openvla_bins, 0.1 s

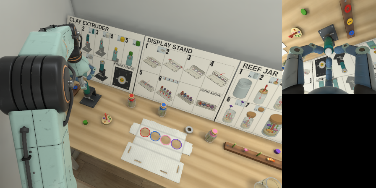R -254 -53 812, 0 56 83, -26 -80 54, 31, tips 0 -23 133, 20 11 132, -20 11 133. Base. Camera 755, 4 -61 -79

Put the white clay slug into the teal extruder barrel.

128 128 127 135 127 119 52 128 129 128 127 128 128 129 128 127 128 128 128
